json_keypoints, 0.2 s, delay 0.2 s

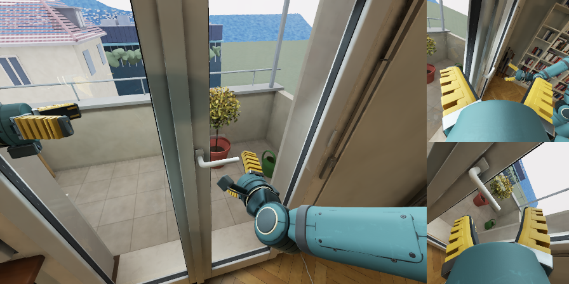R 426 159 1199, 70 67 -25, 44 -13 89, 71. L 220 432 1387, 86 -51 -7, -49 -85 18, 87. Camera 86 45 1546, 71 41 -58, 50 -86 0
{"right": {"points": [342.0, 79.2, 1228.8, 406.0, 165.2, 1158.1, 446.6, 153.1, 1239.2]}, "left": {"points": [116.6, 492.6, 1395.2, 193.6, 386.1, 1396.7, 245.8, 477.4, 1377.0]}}

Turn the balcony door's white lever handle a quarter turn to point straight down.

{"right": {"points": [366.1, 114.6, 1171.2, 455.4, 191.5, 1130.4, 467.3, 182.9, 1196.8]}, "left": {"points": [116.4, 492.6, 1395.3, 193.3, 386.1, 1396.7, 245.6, 477.4, 1377.1]}}
